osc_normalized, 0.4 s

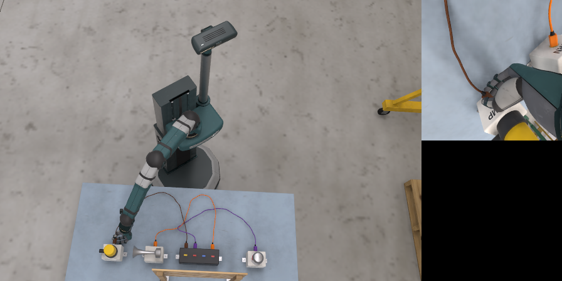R 340 -669 887, -19 -78 -59, 56 40 -72, 12, tips 15 30 124, 24 55 125, 6 59 124. Base. Camera 878 -536 3116, -31 27 -91, 56 83 5

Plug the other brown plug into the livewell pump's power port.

[0.017, -0.013, 0.000, 0.000, 0.000, 0.000, 1.00, 0.002, 0.012, -0.006, -0.004, -0.007, -0.005, 0.001, -0.007, -0.006, 0.000, 0.000, 0.000]
